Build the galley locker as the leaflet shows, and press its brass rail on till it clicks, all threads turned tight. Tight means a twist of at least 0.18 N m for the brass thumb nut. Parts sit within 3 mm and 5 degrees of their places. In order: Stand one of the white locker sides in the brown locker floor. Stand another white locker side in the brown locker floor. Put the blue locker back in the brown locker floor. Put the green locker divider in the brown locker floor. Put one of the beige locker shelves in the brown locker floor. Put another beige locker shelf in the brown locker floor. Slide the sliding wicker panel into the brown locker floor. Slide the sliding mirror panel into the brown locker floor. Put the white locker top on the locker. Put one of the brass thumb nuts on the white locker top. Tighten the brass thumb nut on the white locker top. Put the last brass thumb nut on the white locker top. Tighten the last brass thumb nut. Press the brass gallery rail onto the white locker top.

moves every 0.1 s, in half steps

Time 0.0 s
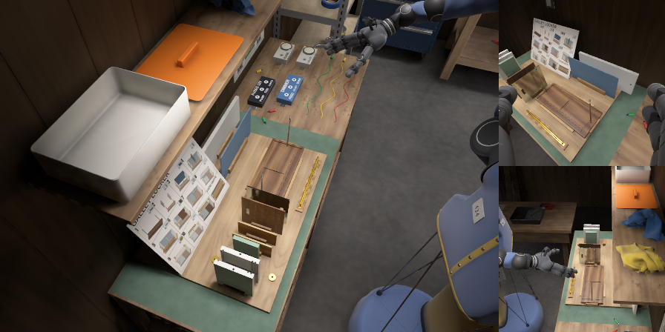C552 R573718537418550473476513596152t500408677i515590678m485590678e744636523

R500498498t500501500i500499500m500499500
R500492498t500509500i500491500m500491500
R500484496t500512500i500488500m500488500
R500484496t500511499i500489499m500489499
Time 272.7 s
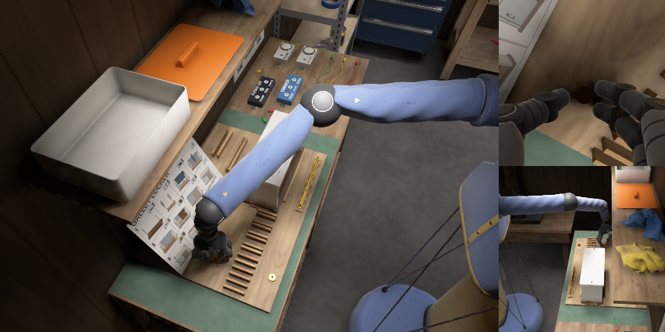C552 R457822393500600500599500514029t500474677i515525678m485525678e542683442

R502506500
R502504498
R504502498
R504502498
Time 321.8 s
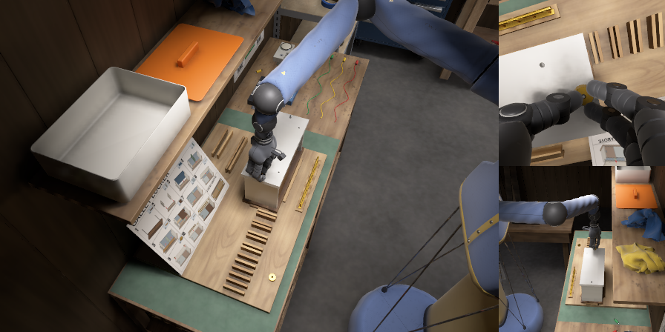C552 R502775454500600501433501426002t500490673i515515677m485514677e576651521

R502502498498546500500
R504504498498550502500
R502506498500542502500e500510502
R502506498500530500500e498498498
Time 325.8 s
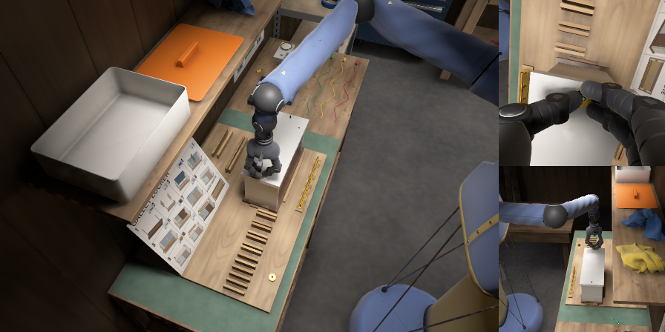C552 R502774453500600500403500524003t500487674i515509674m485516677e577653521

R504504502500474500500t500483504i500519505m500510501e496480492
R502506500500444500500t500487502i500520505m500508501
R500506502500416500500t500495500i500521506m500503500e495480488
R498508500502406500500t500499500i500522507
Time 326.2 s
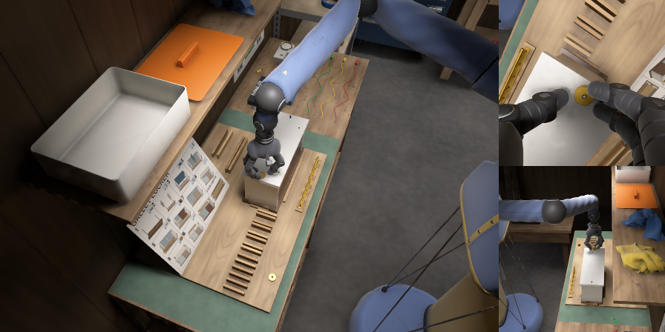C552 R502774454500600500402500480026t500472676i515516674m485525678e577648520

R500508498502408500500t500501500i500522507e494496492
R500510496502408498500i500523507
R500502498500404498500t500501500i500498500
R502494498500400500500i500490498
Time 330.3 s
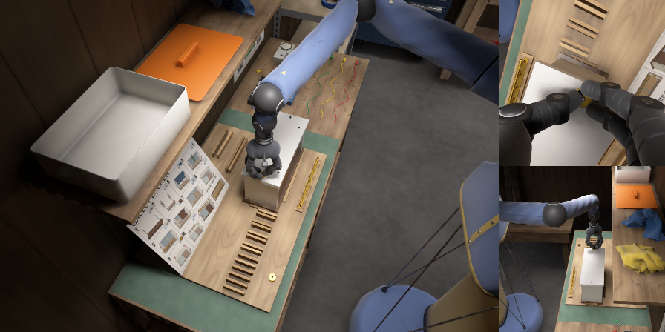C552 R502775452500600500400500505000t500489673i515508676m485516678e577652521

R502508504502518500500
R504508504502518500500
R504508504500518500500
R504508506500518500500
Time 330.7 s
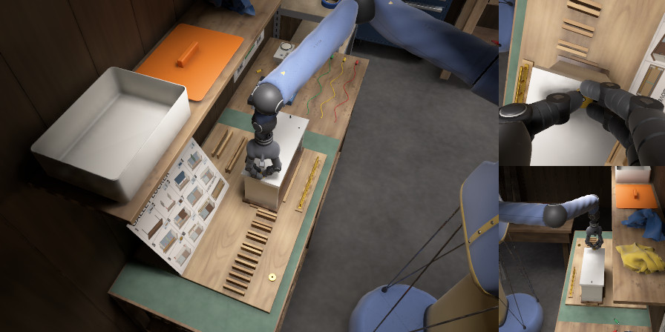C552 R502775452500600500401500517000t500490673i515506676m485517678e577654522

R504508506502518500500
R504508504502518500500e500508502
R504508504502518502500e500504500
R504508506500518502500
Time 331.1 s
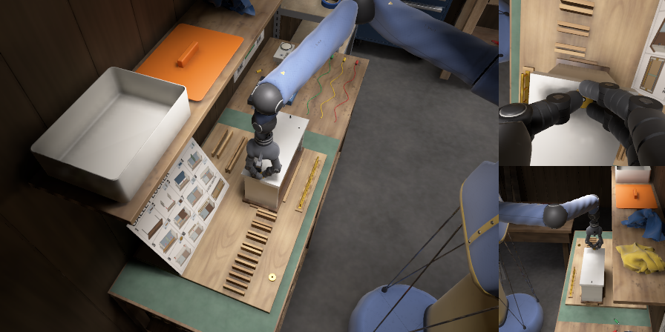C552 R502775452500600500404500528000t500490673i515505675m485517678e577654522

R502498498500498500500
hold
R502498498
Rt500514493i500497498m500483493
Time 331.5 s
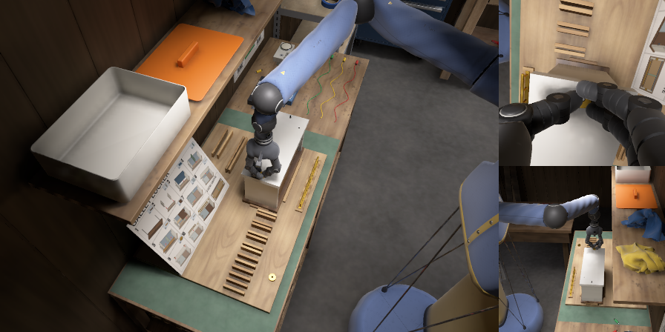C552 R502775452500600500404500527000t500489673i515502673m485516678e577654521

hold
hold
R504500500502496500500t500507496i500503500m500489495
R504502500502492500500t500494501i500514504m500500499
R504504502502488500500t500485503i500521505m500508500
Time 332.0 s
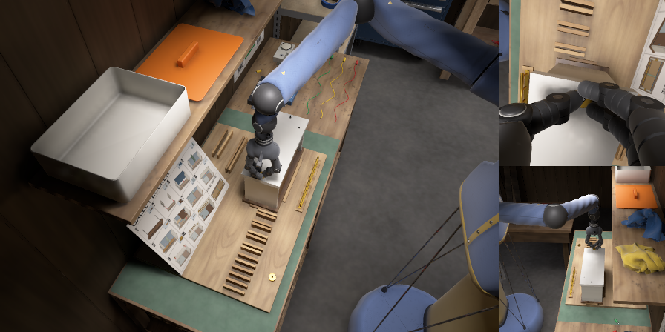C552 R502775452500600500403500525000t500489673i515506673m485516677e576653521

R504504502500478500500t500483504i500521505m500510501
R502506502500448498500t500485503i500522505
R500506502502418498500t500495501i500522506m500503501e494486492
R500508500502400500500t500501500i500523507
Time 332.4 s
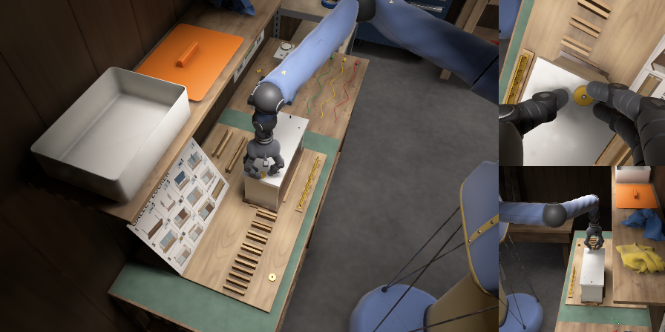C552 R502775453500600500400500491026t500472677i515515673m485525678e577651521

R500508498500398500500t500502500i500524507e495476488
R502510496500396498500i500524508
R500500498502398500500i500500501
R502496498500398500500i500494498e497472488
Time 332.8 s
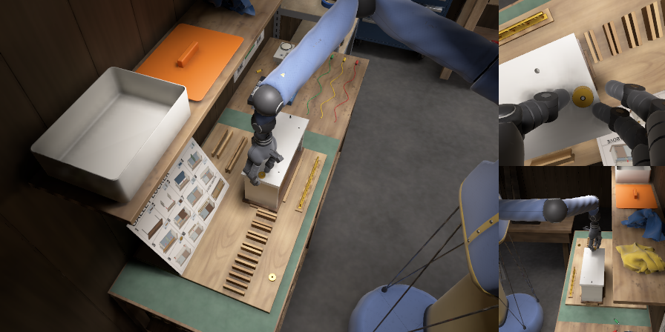C552 R501776454501600500432501426035t500473677i515537681m485524678e576646519

R504496498500400500500t500503499i500491497m500498499
R502496498500426500500t500506498i500493497m500496498
R502496498500464500500t500499500i500494499m500501500
Rt500497501
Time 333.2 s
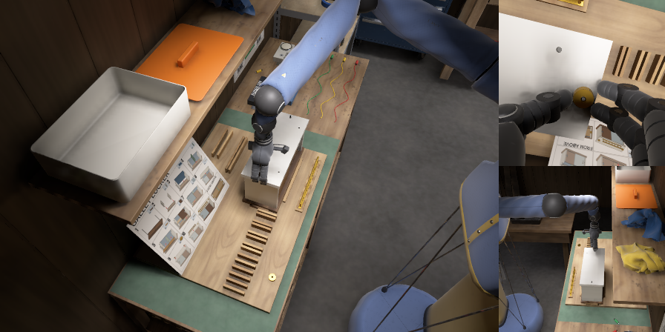C552 R502776454501600500478500402025t500477676i515527677m485522677e575642517

hold
Rt500500501i500500501m500500501
R502496498502504500500t500505500i500496500m500495500
R500496498502506502500
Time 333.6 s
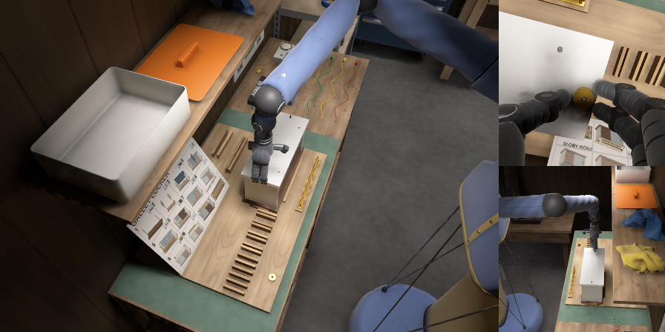C552 R502776454501600501478501403026t500475677i515525678m485523678e575642517

R500496496500510502500t500506500i500495500m500494500
R502498496500514500500t500505500i500496500m500495500
R502498498500526500500t500501500i500496500m500495500
R502498496500538500500t500499499i500495500m500499499
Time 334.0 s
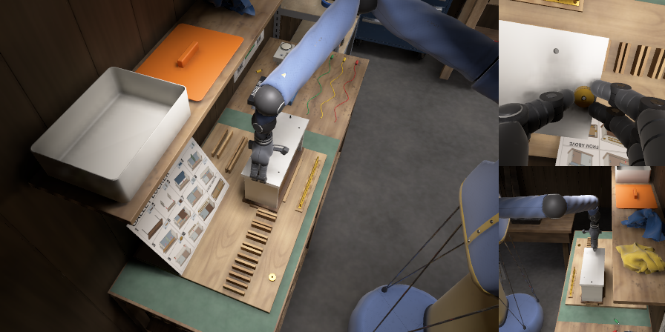C552 R501776454500600501467501406017t500479677i515519678m485519679e576643517

R504498496500546500500t500507497i500497499m500495498e500514504
R504498496500548500500t500516494i500492497m500490496
R502496496500548500500t500520493i500490496m500486495
R500496496500548500500t500518493m500485494
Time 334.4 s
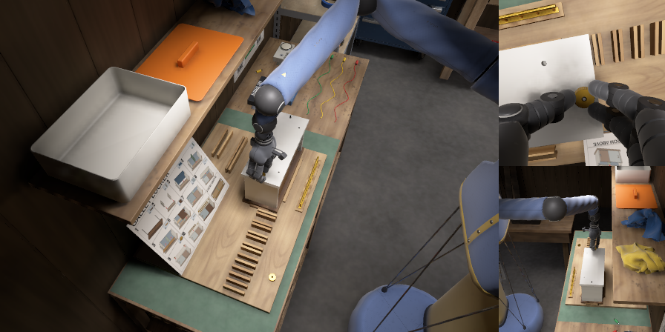C552 R502776454500600500437501422013t500482676i515516677m485519678e576645519

R500498498500548502500t500519492i500489495m500483493
R500500496500548502500t500520491i500489495m500480492e500516504
R500502498500540500500t500516493i500491496m500484494
R502506498500528500500t500509496m500489496
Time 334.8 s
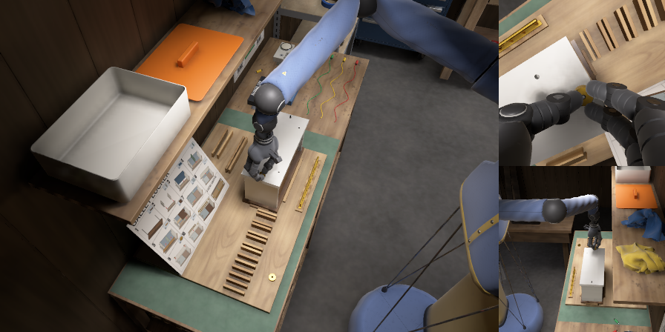C552 R502775454500600501416500446002t500490673i515514676m485514677e576647520

R502506498500520500500t500510496i500491497m500489496
R502498498500498500500t500511495i500491496m500488495
R500498498500490500500t500512495i500490496m500487495
hold
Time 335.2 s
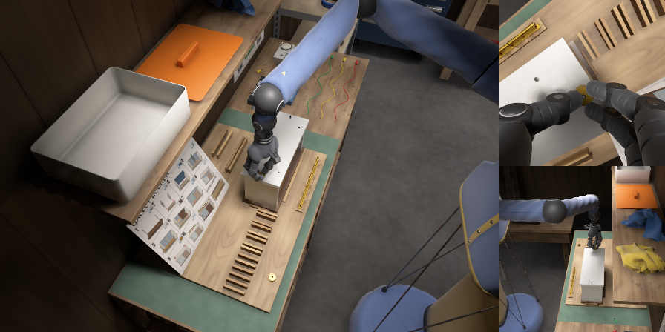C552 R502775453501600500414501449002t500489673i515514676m485514677e576648520

Rt500513493i500489495m500486494
hold
R502500498500502502500t500515493i500488495m500485494
R502500498500518502500
R502502498500536502500
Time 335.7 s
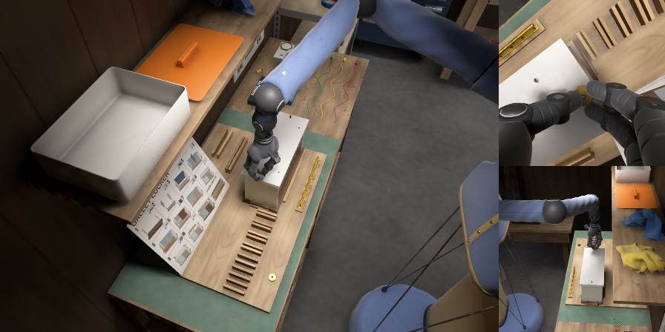C552 R502775453500600500411500453002t500489673i515514676m485514677e576648520

R502504498500546500500e502516506
R502506500500548500500
R500508500500538500500
R500508502500526502500
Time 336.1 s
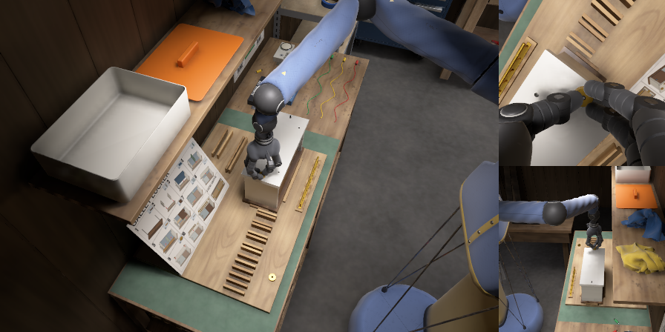C552 R502775453500600501402501482001t500490673i515511676m485516678e576651520

R502508502500520502500
R502508502500520500500
R500510502500520500500
R500510502500520500500
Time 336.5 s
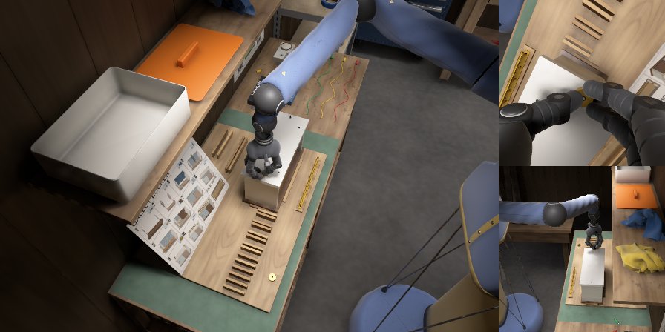C552 R502775453501600501400501494001t500490673i515510676m485516678e576652521

R502510504500520502500
R502510504500520502500
R502510504500518502500e502508504
R500510504500518500500
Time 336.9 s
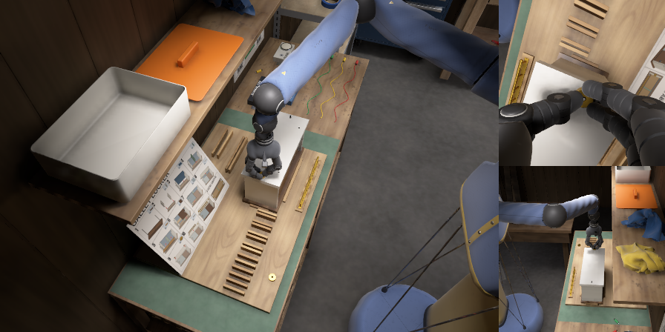C552 R502775452500600500400500506001t500490673i515509676m485517678e577653521

R500508504500520500500
R502508504500522502500
R502508504500532502500
R502508504500542502500
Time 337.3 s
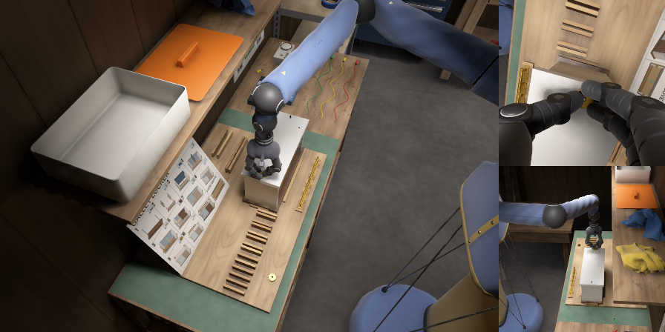C552 R502775452500600500402500521000t500490673i515508675m485517678e577654522

R502508504502532500500
hold
hold
R502498498500500500500
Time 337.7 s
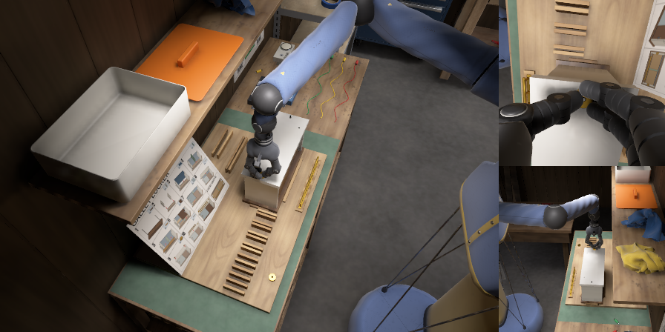C552 R502775452501600500406500534000t500490673i515506675m485517678e576655522

hold
R502498498
hold
R502496496500500500500
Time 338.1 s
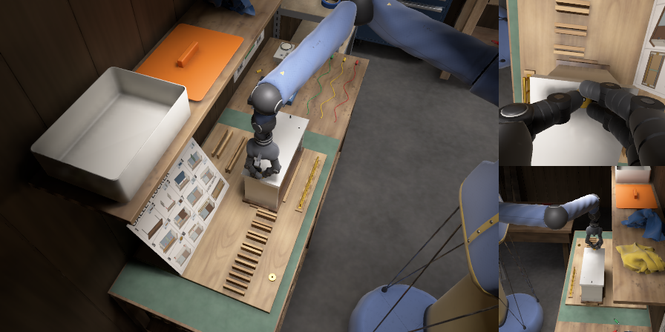C552 R502774452501600500406501533000t500490674i515506674m485517678e576655521

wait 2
Rt500514492i500498499m500482492
hold
R502500498t500511494i500501500m500485494
R502506504500500502500t500499499i500510503m500495497
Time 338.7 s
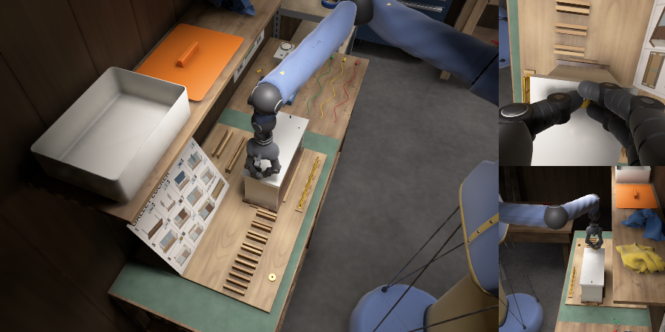C552 R502774452501600500406501533000t500490674i515505673m485517678e576655521

R504510506500498502500t500487502i500518505m500506500
Rt500484503i500519505m500509501
R504508502500492500500t500482504i500521505m500511501
R502508502502486500500i500522506
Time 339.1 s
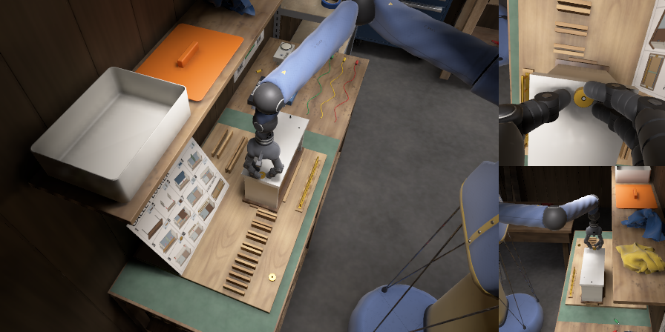C552 R502775453499600500404500529023t500473677i515512673m485525678e577655523

R500506502502460500500t500497500i500525507m500502500
R500506500502426498500t500501500i500526508e494490492
R500506500502426498500i500528508
R500508498502460500500i500525508
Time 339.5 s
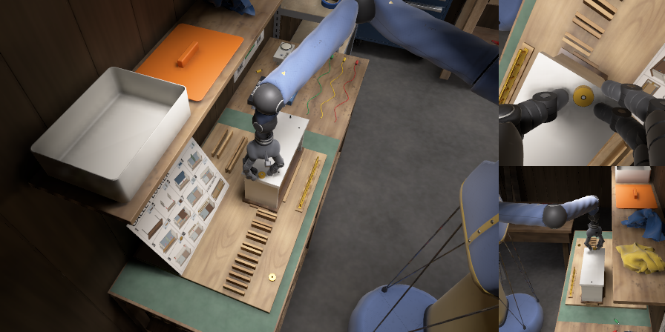C552 R502776454500600500401500487036t500472677i515537680m485526678e577653522

R500500496500488500500i500497500
Ri500488498
Ri500488497
hold
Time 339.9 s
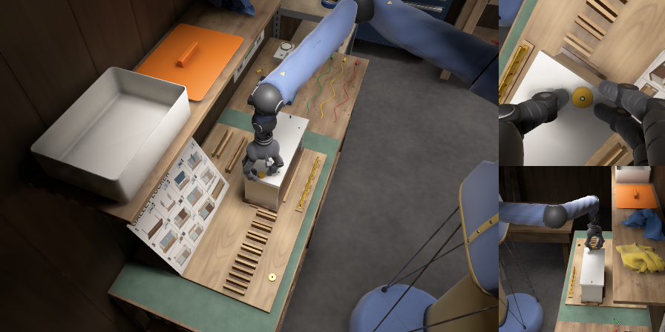C552 R502776453500600500401500485032t500473677i515528678m485526678e577653522

Ri500497499
R502496494i500499500
R503494484500492500500t500503499i500498499m500498499
R504490468500484500500t500501500i500501500m500500501e489494485
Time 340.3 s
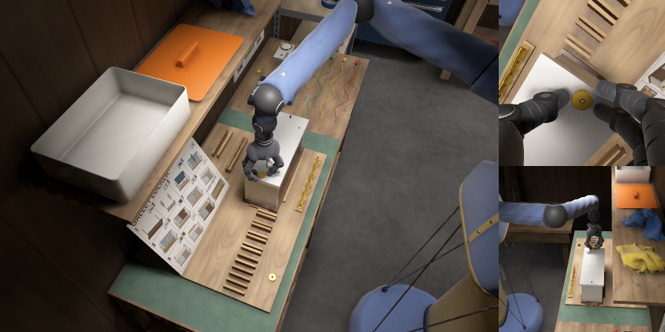C552 R502776452500600500402500482029t500474676i515526677m485525678e576653521

R507494446498476500500t500503499i500498500m500498500e479492473
R510504430498468498500t500499500i500499500m500500501
R512514421498464498500
R510520418498462500500
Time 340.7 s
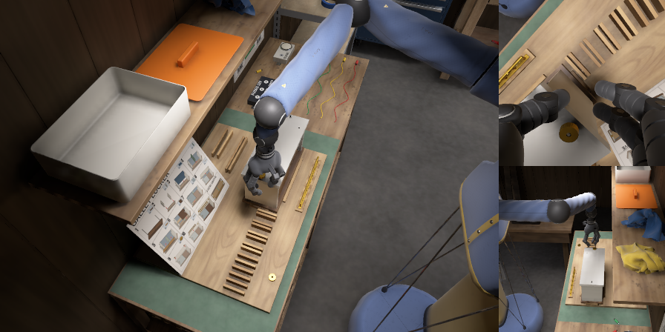C552 R503777437501600499408501460029t500474676i515525678m485525679e571652514

R512526419498462502500e466512454
R512528421500462502500m500500499
R514530423500460504500
R512534424502462504500i500500501
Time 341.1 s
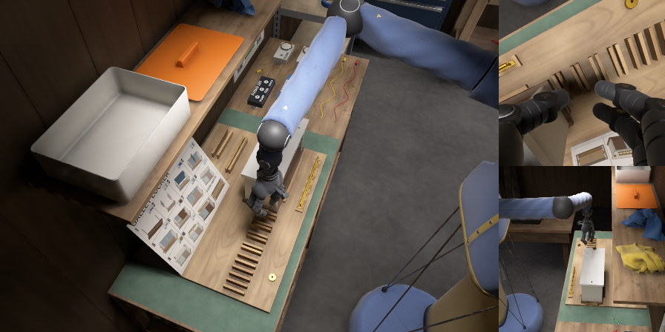C552 R505784422500600499424499436029t500473676i515525678m485525678e564654504

R512536430502462504500
R510538430502462504500e469514446
R509538434502462504500
R509536438504462504500
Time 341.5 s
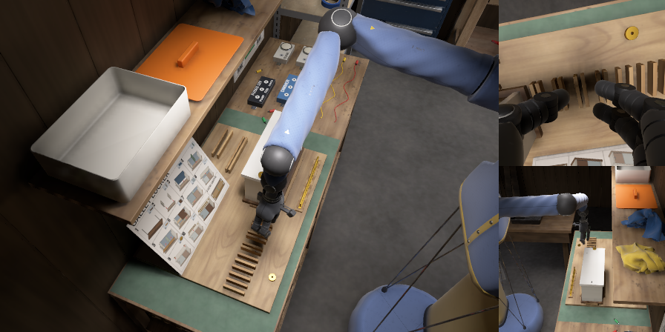C552 R506792408498600500444499417029t500473676i515525678m485525678e557657492

R509536442502462504500
R509536444502460504500
R511536448504460502500
R509534448504462502500e479516449
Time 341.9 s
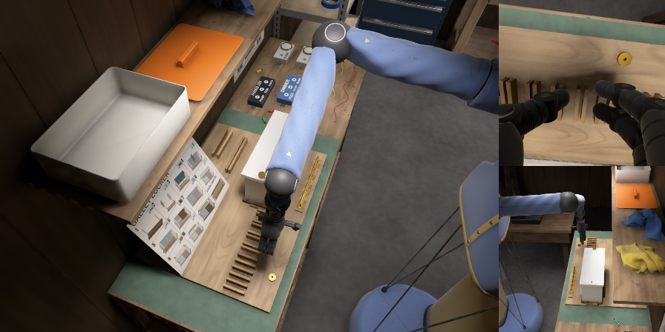C552 R508800397496600502470500405029t500473676i515525678m485525678e551661482

R507532450502462500500e481514449
R506532452502462500500e482514451
R506532454502462498500e484516455
R506530456500462498500e486516455
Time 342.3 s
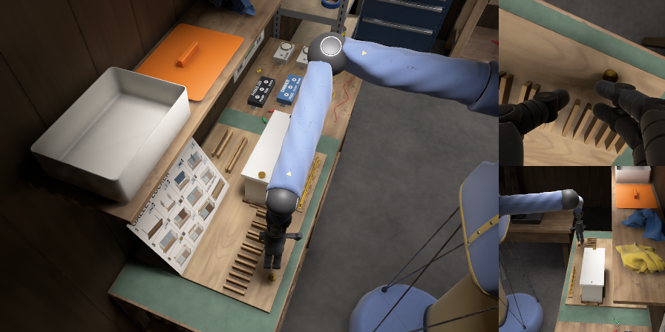C552 R509808387497600502498502400029t500473676i515525678m485525678e547663471

R506532456500462498500
R506530458500464498500
R506526462500468496500
R506526468500472496500
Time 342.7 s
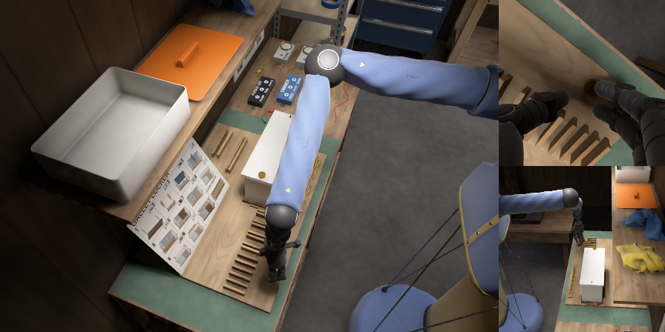C552 R509814379499600501523501403029t500473676i515525678m485525678e545666462

R505524476500478498500
R503518484498486500500
R500510492498494500500
R500502496500498500500
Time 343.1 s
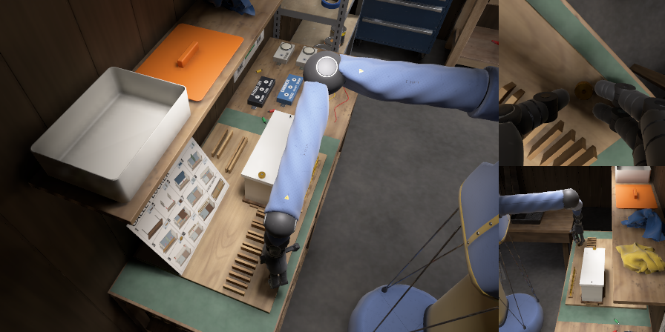C552 R509818377500600500531500405029t500473676i515525678m485525678e544668458

hold
hold
R502500498
R502504496
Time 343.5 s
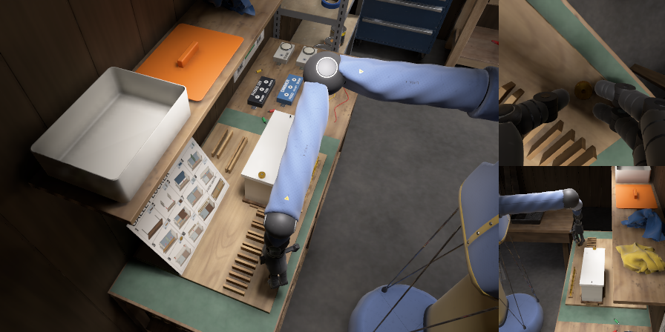C552 R509818377500600501531501405029t500473676i515525678m485525678e544669458

R500508496500502498500
R500510496
R502510498
R502508498
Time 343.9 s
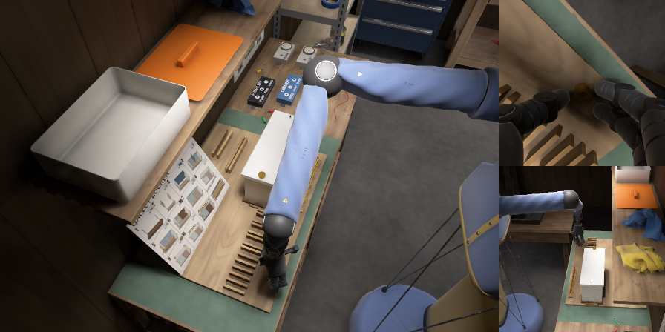C552 R510821376501600500531500405029t500473676i515525678m485525678e544671457

R502508498e498506494
R500508498
R500508498
R502508498
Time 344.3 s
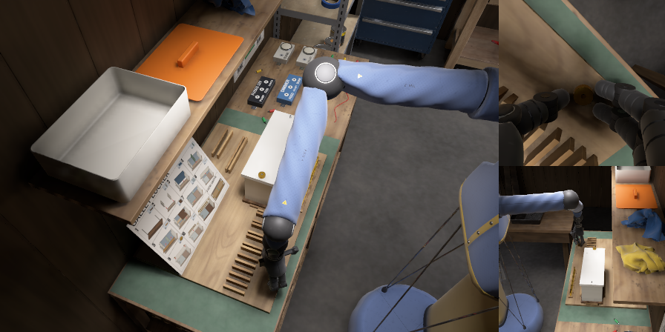C552 R509823377501600500531500405029t500473676i515525678m485525678e543672456

R502504498
R502504498
hold
R502502496
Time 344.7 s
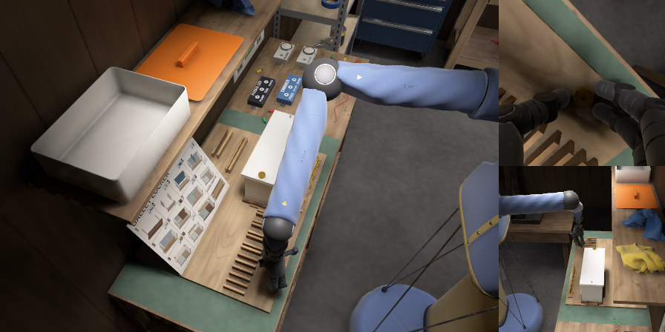C552 R509824377501600500531500405029t500473676i515525678m485525678e543673456

R502502496
R502502498
R502498498i500501500
R502498500
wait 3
